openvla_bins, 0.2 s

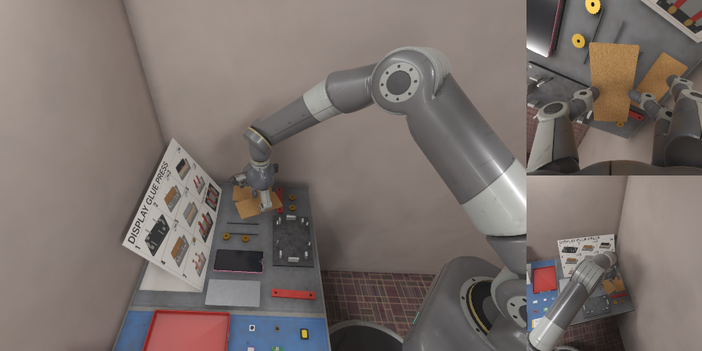R -17 87 928, -3 71 70, -39 -65 65, 49, tips 0 -38 176, 30 95 176, 0 35 178, -30 95 176. Base. Camera 810, 3 -72 -70

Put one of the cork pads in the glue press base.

147 139 115 129 94 94 58 128 128 128 128 128 128 128 128 128 128 128 128 128 128 128
